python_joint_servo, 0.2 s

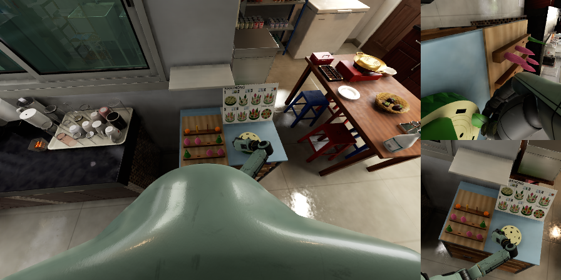R joints 45 14 73 48 -81 -165, 581 -263 73, 77 -18 -61, -1 96 -29, 5, tips 19 45 149, 30 69 150, 8 68 150, -14 52 68. Torso joints 789. Camera 97 -6 952, 50 -4 -86, -8 -100 0
arm.servo_j([0.780, 0.249, 1.273, 0.841, -1.407, -2.880])
arm.gripper.move(0.005)
arm.move_thumb(0.019, 0.045, 0.149)
arm.move_index(0.030, 0.069, 0.150)
arm.move_middle(0.008, 0.068, 0.150)
arm.move_ring(-0.014, 0.052, 0.068)
torso.move(0.789)

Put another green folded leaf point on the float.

arm.servo_j([0.780, 0.250, 1.270, 0.840, -1.406, -2.881])
arm.gripper.move(0.000)
arm.move_thumb(0.020, 0.057, 0.145)
arm.move_index(0.029, 0.063, 0.148)
arm.move_middle(0.008, 0.062, 0.147)
